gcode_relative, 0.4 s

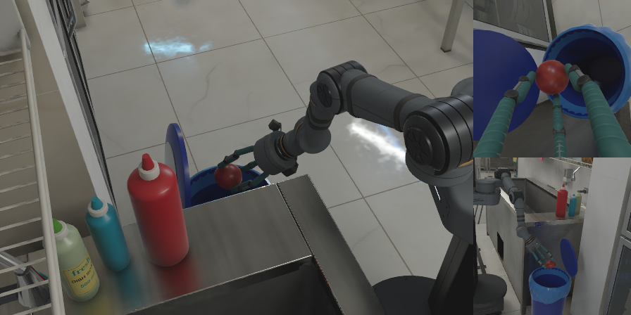R 515 -308 680, 65 -26 -71, -64 -68 -34, 70. Base. Camera 502 726 1845, 0 -69 -73, -100 5 -5

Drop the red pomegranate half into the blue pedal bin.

G91 G1 X1.1 Y-1.3 Z-57.4 A-0.6 B-0.7 C1.5 S94.4
